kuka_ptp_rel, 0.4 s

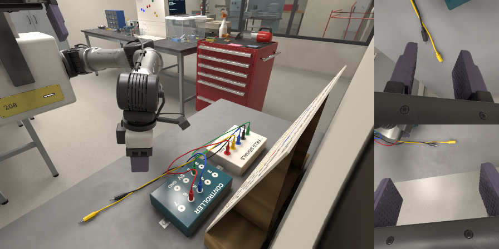R joints 124 14 -81 81 -83 102 -111, 521 -11 430, 42 0 -91, 0 -100 0, 94. L joints 100 15 -97 58 108 -91 94, 650 82 158, -8 -10 -99, 78 -63 0, 44. Torso joints 255. Camera 961 -95 481, -56 62 -55, 75 67 0

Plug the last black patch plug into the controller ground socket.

R: PTP_REL {A1 0.06, A2 0.00, A3 0.02, A4 -0.10, A5 0.03, A6 0.07, A7 -0.09}
L: PTP_REL {A1 -5.82, A2 9.76, A3 6.56, A4 14.14, A5 12.08, A6 12.55, A7 19.03}
SET_torso({t1 -0.8})
